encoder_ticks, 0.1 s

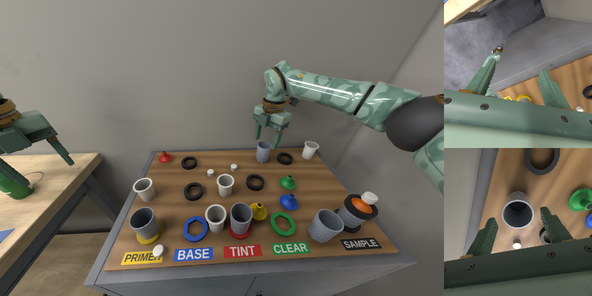R joints 111 26 -96 66 -118 113 -122, 613 -189 107, 0 -1 -100, -82 -58 0, 68. L joints 131 71 -103 107 -121 129 -139, 437 381 173, 0 -1 -100, 77 -64 1, 68. Torso joints 272. Base. Camera 180 -5 419, 79 -4 -62, -6 -100 0
3308,2341,951,2800,706,3330,658,68,3541,2858,880,3271,672,3511,465,68,272,0,0,2048

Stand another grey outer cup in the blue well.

3292,2347,957,2809,706,3313,670,68,3541,2858,880,3270,672,3511,465,68,272,0,0,2048
